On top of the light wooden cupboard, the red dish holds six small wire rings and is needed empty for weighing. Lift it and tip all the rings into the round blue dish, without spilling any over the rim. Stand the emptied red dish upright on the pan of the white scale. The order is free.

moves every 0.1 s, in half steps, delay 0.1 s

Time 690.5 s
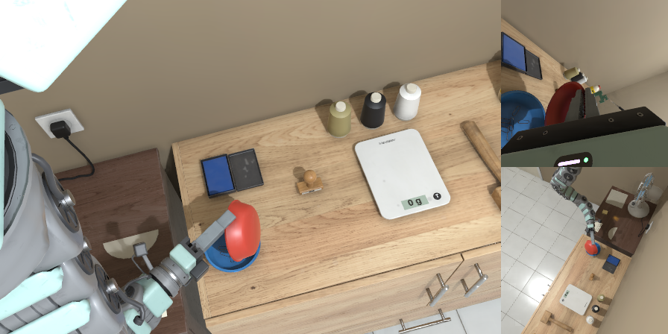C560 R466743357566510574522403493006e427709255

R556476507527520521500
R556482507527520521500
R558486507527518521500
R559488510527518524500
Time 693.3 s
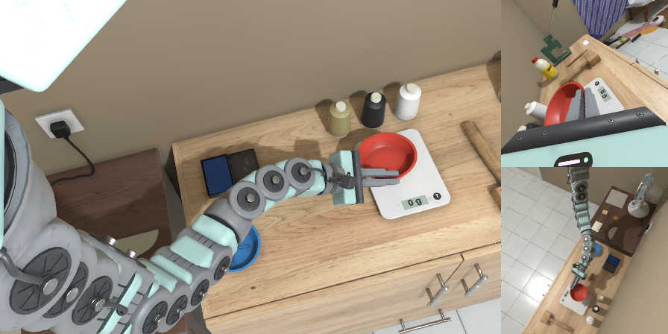C560 R557759382586547519500537407006e457711324

R543572530516508518500
R525564520
R506548511503500506500
hold
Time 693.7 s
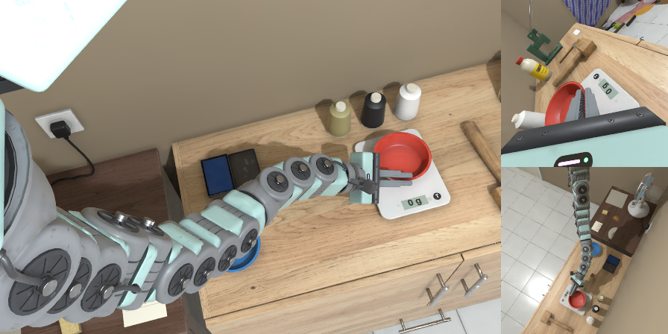C560 R565772387584552519492546411006e470708336

R497508503
hold
hold
hold
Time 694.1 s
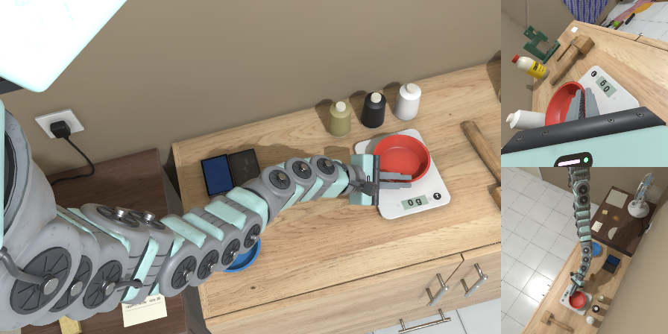C560 R565774387583553519491545411006e471708337

hold
R499502501
R500506500
R500510500
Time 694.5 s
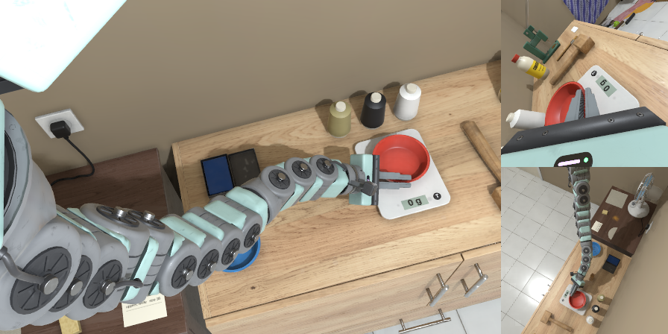C560 R565774387583553519492545411006e471708338

R500512500
R499514501
R499514499500500503500
R499510499
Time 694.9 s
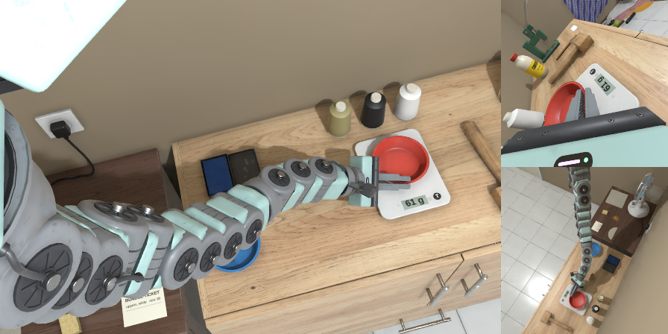C560 R565776387583552519492546412006e472708339

R499498499499500499500
hold
hold
hold
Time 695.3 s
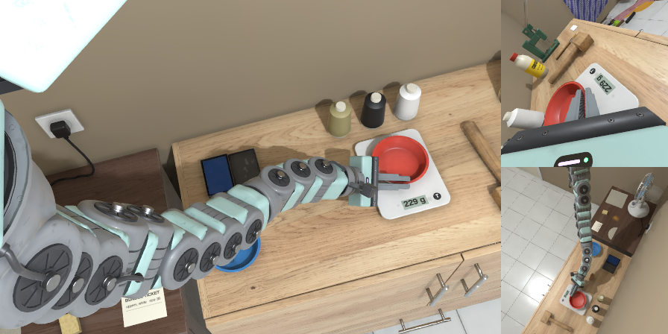C560 R565776387583553519492546411006e472708339

hold
hold
R500500500499500501520
hold
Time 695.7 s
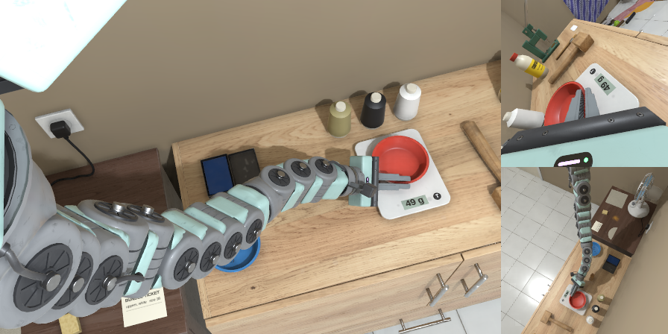C560 R565776387583553519492546411006e472707339

hold
hold
hold
hold
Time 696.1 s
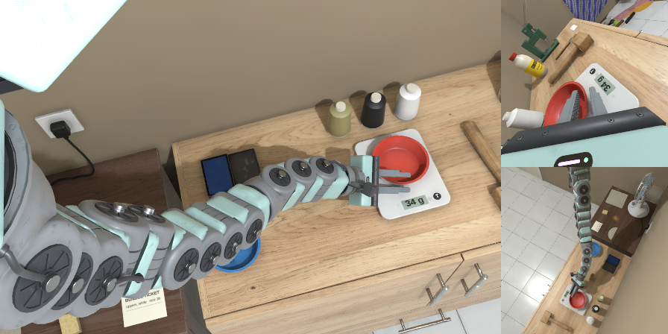C560 R565776387583553519491545411027e472707339

R498492496
R494472489
R484454482
R469438480501500499500
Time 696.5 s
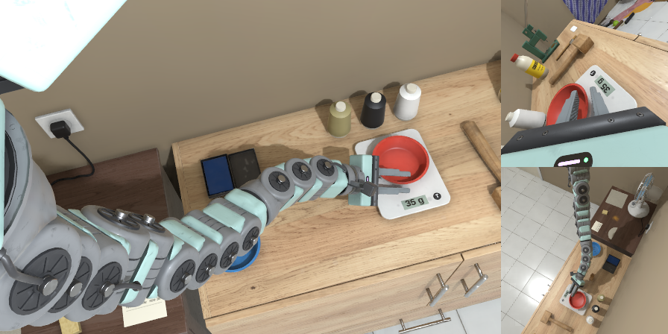C560 R564773386582554519491545411026e470708336

R456436477501500499524
R449442479
R452452481
R460466488
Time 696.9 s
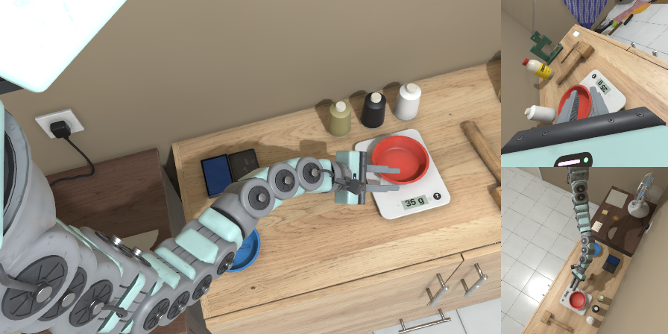C560 R555760382582554520491545411027e459710327

R473478492
hold
hold
R500500500
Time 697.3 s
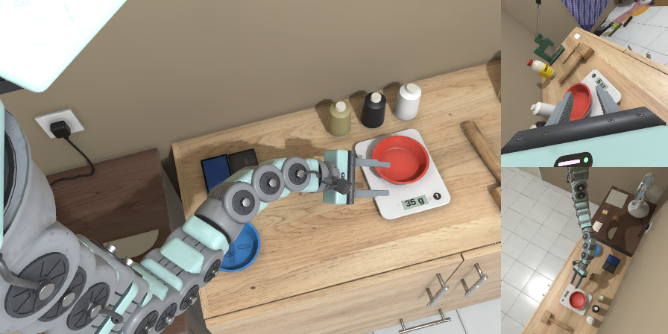C560 R550756380582553520492546411050e453710324

hold
hold
hold
hold
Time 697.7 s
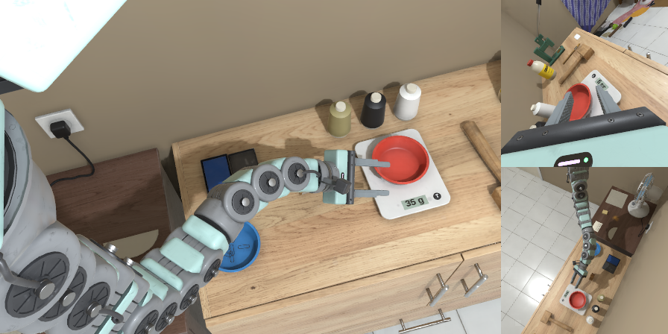C560 R550756380582553519492545411050e453710324

hold
hold
hold
hold
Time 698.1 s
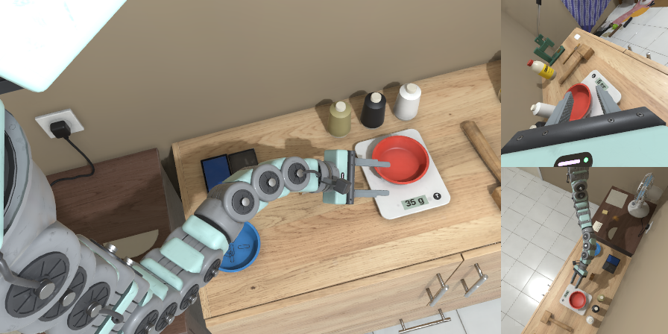C560 R550756380582553519492545411050e453710324

hold
hold
hold
hold
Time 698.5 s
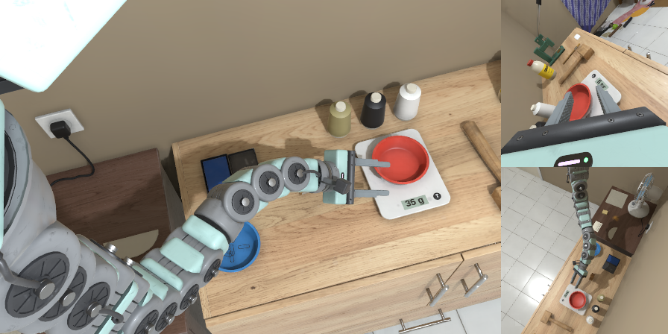C560 R550756380582553519492545411050e453710324

hold
hold
hold
hold
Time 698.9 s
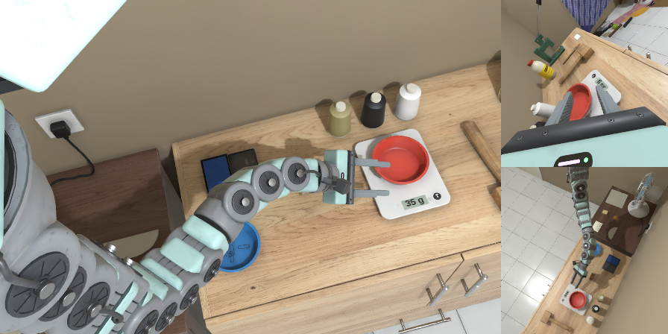C560 R550756380582553519492545411050e453710324

done
